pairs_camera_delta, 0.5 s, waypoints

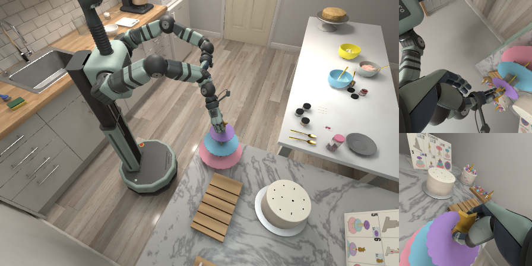R 117 -27 1004, 38 57 73, -1 79 -61, 26, tips 13 19 104, 18 57 105, 3 58 105, -10 56 102. L 45 -255 1046, 49 85 -20, 87 -48 10, 19, tips 13 -23 105, 18 -55 105, 4 -55 105, -11 -56 102. Base. Camera 1024, -3 -62 -79

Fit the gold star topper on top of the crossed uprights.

R: position x=+1 y=+1 z=+3 rotation rx=+0.2 ry=-0.2 rz=+0.0 grip=+4 thumb thumb_x=+0 thumb_y=-1 thumb_z=+0 index index_x=+0 index_y=+2 index_z=+0 middle middle_x=+0 middle_y=+1 middle_z=+0 ring ring_x=+0 ring_y=+3 ring_z=+0 | L: position x=+1 y=+0 z=+0 grip=+1 thumb thumb_x=+0 thumb_y=+0 thumb_z=+0 index index_x=+0 index_y=+0 index_z=+0 middle middle_x=+0 middle_y=+0 middle_z=+0 ring ring_x=+0 ring_y=-1 ring_z=+0 | base forward=+0 left=+0 turn_left=+0.0
